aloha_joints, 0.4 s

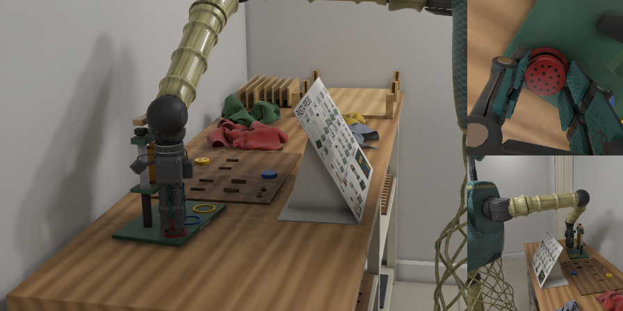R joints 98 39 51 89 -82 -57 74, 801 -261 50, 0 0 -100, -47 -88 0, 41. Torso joints 817. Base. Camera 1359 1244 643, -41 -87 -27, -90 44 -4
[1.709, 0.676, 0.897, 1.552, -1.427, -0.987, 1.284, 0.37, 0.817, 0.000, 0.000, 0.000]

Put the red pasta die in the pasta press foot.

[1.700, 0.672, 0.890, 1.548, -1.431, -0.974, 1.286, 0.27, 0.817, 0.000, 0.000, 0.000]
